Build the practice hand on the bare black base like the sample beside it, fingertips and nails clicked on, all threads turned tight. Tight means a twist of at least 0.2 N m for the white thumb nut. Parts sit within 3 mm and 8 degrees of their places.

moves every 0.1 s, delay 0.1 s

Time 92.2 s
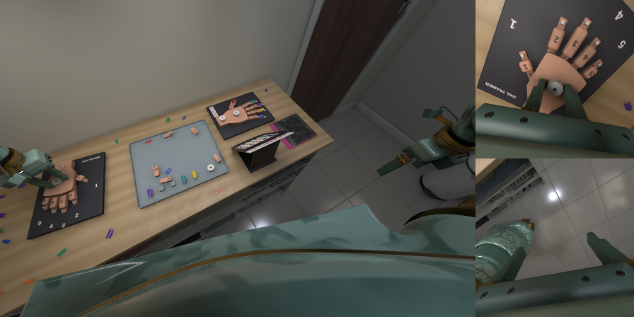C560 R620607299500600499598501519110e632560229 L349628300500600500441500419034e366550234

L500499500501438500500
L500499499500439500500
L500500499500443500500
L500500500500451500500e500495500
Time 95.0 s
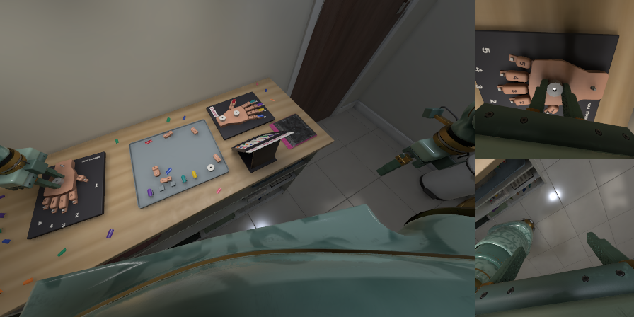C560 R620607299500600499598501519110e632560229 L348628300500600500495500600026e366552233

L501500500499555500500
L501500500499550500500
L501500500499541500500
L501500500499533500500e500498501
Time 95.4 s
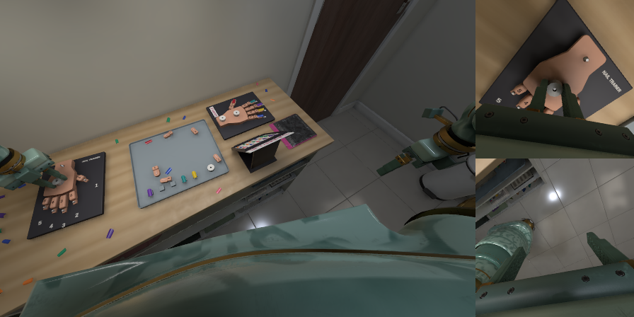C560 R620607299500600499598501519110e632560229 L349628300500600501574499568026e366553233

L501500500500529500500
L501500500500528500500
L501500500499528500500
L501500500499527500500
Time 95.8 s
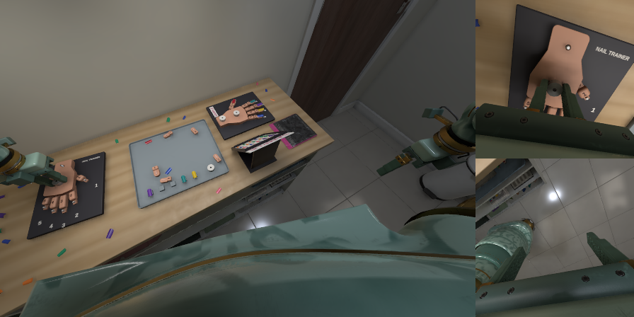C560 R620607299500600499598501519110e632560229 L349628300500600500595500530026e366553233

L501500500500517500500
hold
L501500500500501500500
hold
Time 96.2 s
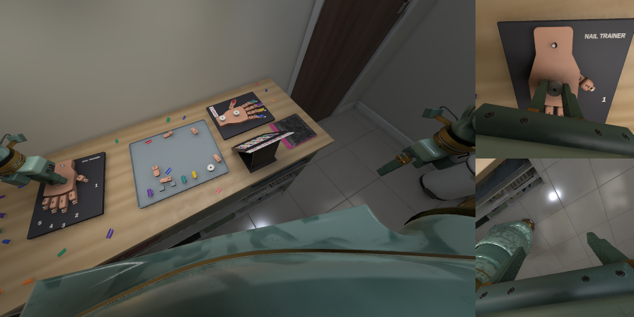C560 R620607299500600499598501519110e632560229 L349628300500600500599500511026e366553233

L501499500500497500510
L501499500500482500508
L500500500500465500500
L499500499500453500500
